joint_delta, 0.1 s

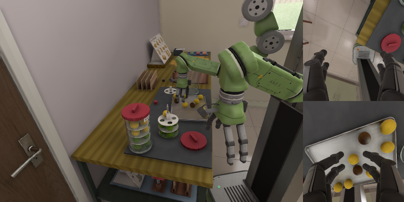R joints 30 -30 53 79 134 128 -132, 361 -357 79, 0 0 -100, -56 -83 0, 46, tips 18 -31 147, 18 31 147, -18 32 147, -18 -31 146. L joints 4 -44 94 68 105 165 -169, 402 222 245, 0 0 -100, 0 -100 0, 126, tips 18 74 147, 18 -74 147, -18 -74 147, -18 74 147. Torso joints 840. Base. Camera 646 591 632, -7 -87 -50, -99 13 -8

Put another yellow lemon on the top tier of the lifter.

R500504491499506490507499t500500500i500500500m500500500r500499500
